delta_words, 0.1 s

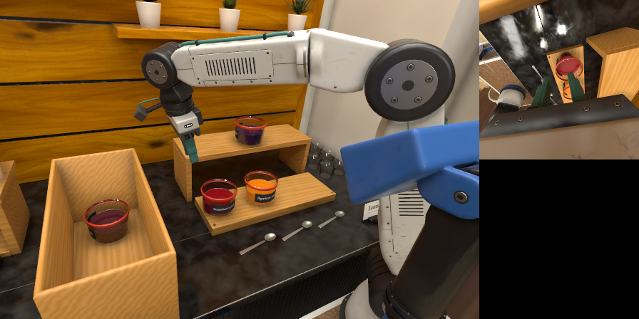R -99 329 616, 19 97 12, -44 -2 90, 33. Camera 586, 4 48 88, 100 -7 0

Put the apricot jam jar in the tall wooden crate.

R right 49 down 5 away 21 tipaway 0 open 2
